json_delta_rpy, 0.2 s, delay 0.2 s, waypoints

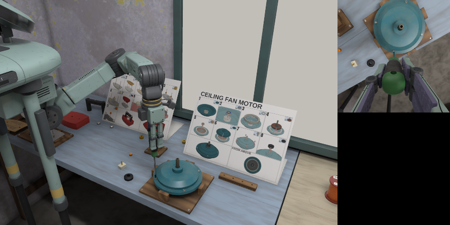R 312 -459 1005, 0 0 -100, -52 -85 0, 31. Base. Camera -385 -944 1569, 76 46 -47, 51 -86 -2

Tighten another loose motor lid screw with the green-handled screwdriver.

{"arm": {"position": {"x": 0.0, "y": 0.0, "z": -2.0}, "rotation": {"roll": 0.0, "pitch": -0.2, "yaw": 49.3}, "grip": 0.18}, "base": {"forward": -0.1, "left": 0.4, "turn_left": 0.0}}
